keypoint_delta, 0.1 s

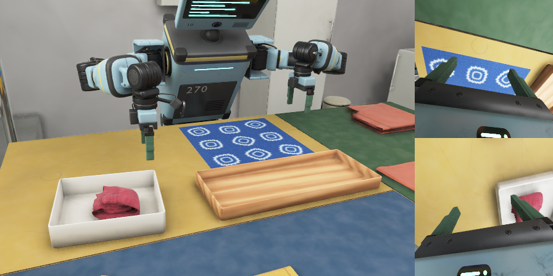R -162 434 929, 0 100 -3, 27 -2 -96, 110. L 365 426 1328, 0 100 0, 35 0 -94, 110. Base. Camera 546, 1 40 92, 100 -2 0

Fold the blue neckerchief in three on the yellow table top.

R528510553500498505502502505 L482510503 B500500500
